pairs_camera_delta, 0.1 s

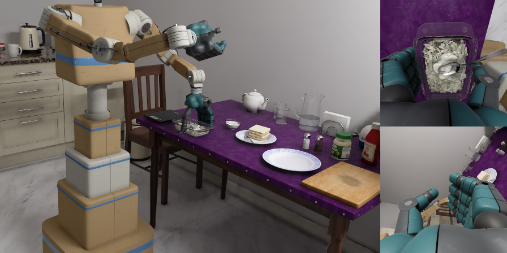R 88 -352 1711, 49 -14 86, 23 97 3, 26, tips 0 -28 180, 43 24 184, 14 24 184, -14 24 184, -43 24 184. L 30 -10 2303, -1 96 27, -73 18 -66, 140, tips 0 90 181, 43 -76 184, 14 -76 184, -14 -76 184, -43 -76 184. Camera 765, 6 -95 -32

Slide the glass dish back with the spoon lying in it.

R: position x=+0 y=+0 z=+0 grip=-1 thumb thumb_x=+0 thumb_y=+0 thumb_z=+0 index index_x=+0 index_y=+0 index_z=+0 middle middle_x=+0 middle_y=+0 middle_z=+0 ring ring_x=+0 ring_y=+1 ring_z=+0 little little_x=+0 little_y=+0 little_z=+0 | L: position x=+0 y=+1 z=+0 rotation rx=-0.1 ry=+0.0 rz=+0.0 grip=-15 thumb thumb_x=+0 thumb_y=-25 thumb_z=+6 index index_x=+0 index_y=+13 index_z=+2 middle middle_x=+0 middle_y=+13 middle_z=+2 ring ring_x=+0 ring_y=+14 ring_z=+2 little little_x=+0 little_y=+13 little_z=+2
